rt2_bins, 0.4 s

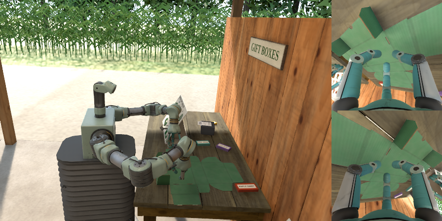R 463 -283 105, 2 35 -93, 7 93 35, 30, tips 0 -23 146, 19 11 146, -19 11 146. L 484 13 105, -3 -34 -94, 7 94 -34, 29, tips 0 23 146, 20 -11 147, -19 -12 146. Base. Camera 168 -1367 904, 17 92 -36, 99 -16 5

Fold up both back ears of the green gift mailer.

0 200 108 92 117 128 129 201 128 128 128 128 128 128 128 128 128 202 138 93 138 129 128 201 128 128 128 128 128 128 128 128 128 128 128 128
